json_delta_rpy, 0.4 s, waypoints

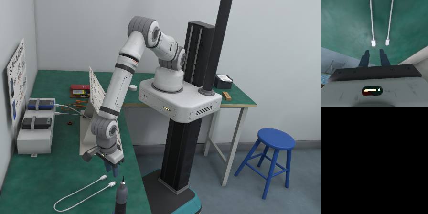R 555 216 70, -25 -3 -97, 9 -100 0, 30. Base. Camera 1149 941 828, -67 -60 -44, -70 70 13

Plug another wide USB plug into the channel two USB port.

{"arm": {"position": {"x": 1.1, "y": 1.0, "z": -58.6}, "rotation": {"roll": 0.0, "pitch": 0.0, "yaw": -1.7}}}
